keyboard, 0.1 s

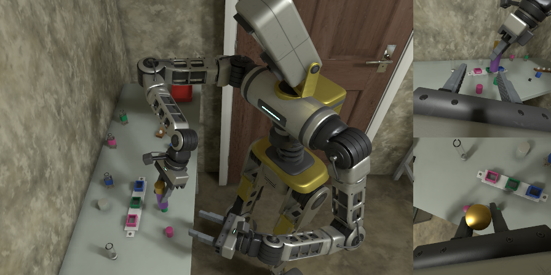R -144 831 589, -38 89 -24, -53 0 85, 31. L -28 825 485, -92 2 39, 39 11 91, 60. Base. Camera 969, 0 71 71, 100 1 0

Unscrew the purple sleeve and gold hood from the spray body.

R> s4 x10 L> a13 f9 w14 i1 e1
